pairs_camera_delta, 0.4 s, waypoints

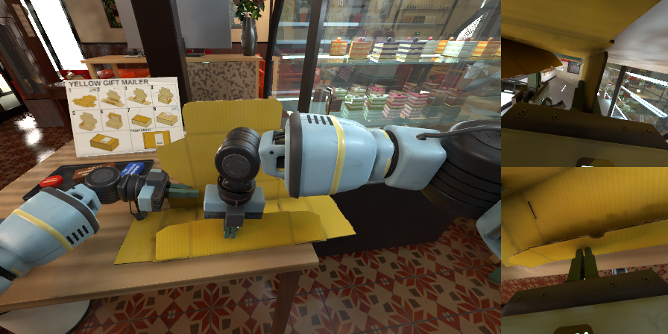R -46 145 435, -15 80 59, 98 5 17, 4. L -150 68 520, 97 11 22, -12 -59 80, 2. Base. Camera 407, 0 -83 -56

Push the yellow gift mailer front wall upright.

R: position x=+8 y=+4 z=-23 rotation rx=+5.1 ry=-2.2 rz=-0.9 grip=+3 | L: position x=+0 y=+3 z=+2 rotation rx=-0.3 ry=+0.3 rz=+0.2 grip=-2 | base forward=+0 left=+0 turn_left=+0.0
